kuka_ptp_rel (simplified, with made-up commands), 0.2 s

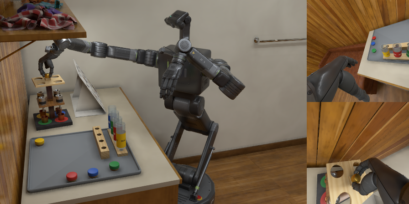R joints 110 53 -85 53 51 -100 70, 556 -589 1110, 0 1 -100, 20 -98 -1, 21, tips 15 27 124, 24 63 125, 6 64 125, -10 41 57, -21 41 51. L joints 93 34 -52 105 62 -110 56, 500 149 1134, -1 0 -100, -100 0 1, 96, tips 15 12 123, 21 -106 124, 4 -106 125, -13 -107 122, -28 -104 102. Torso joints 265. Base. Camera 1766 796 1665, -80 -46 -38, -50 86 1

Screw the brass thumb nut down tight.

R: PTP_REL {A1 0.76, A2 -7.08, A3 -3.32, A4 -12.10, A5 -0.58, A6 -3.93, A7 8.30}
R: GRIP(6.9)
L: PTP_REL {A1 0.15, A2 -0.08, A3 0.04, A4 0.01, A5 0.05, A6 -0.14, A7 0.06}
